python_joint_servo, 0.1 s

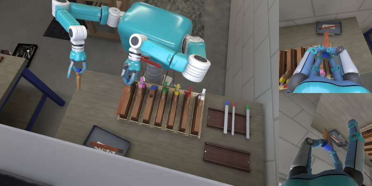R joints 110 73 -74 114 91 -81 -27, 488 -221 291, 55 5 -83, -8 100 0, 11, tips 0 -11 121, 75 0 122, 0 13 121, -75 0 122. L joints 121 46 -72 118 -100 97 58, 431 68 310, 72 5 -69, 55 -66 52, 0, tips 0 7 120, 7 0 122, 0 -6 123, -5 0 123. Torso joints 391. Base. Camera 761 386 1126, -34 -26 -90, -49 87 -7
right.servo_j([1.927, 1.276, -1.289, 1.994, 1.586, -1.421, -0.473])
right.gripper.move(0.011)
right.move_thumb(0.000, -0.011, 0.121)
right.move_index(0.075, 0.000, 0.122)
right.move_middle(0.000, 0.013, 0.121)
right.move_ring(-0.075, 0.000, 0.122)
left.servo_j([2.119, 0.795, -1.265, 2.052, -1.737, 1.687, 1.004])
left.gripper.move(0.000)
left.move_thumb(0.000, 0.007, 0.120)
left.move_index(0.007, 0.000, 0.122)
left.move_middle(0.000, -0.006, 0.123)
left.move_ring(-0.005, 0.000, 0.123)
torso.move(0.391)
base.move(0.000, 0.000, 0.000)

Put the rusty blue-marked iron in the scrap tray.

right.servo_j([1.927, 1.278, -1.289, 1.996, 1.586, -1.421, -0.473])
right.gripper.move(0.000)
right.move_thumb(0.000, 0.016, 0.100)
right.move_middle(0.000, -0.026, 0.080)
left.servo_j([2.056, 0.766, -1.278, 1.931, -1.776, 1.612, 0.924])
left.move_thumb(0.000, -0.016, 0.102)
left.move_index(-0.033, -0.003, 0.080)
left.move_middle(0.000, 0.034, 0.072)
left.move_ring(0.037, -0.002, 0.066)
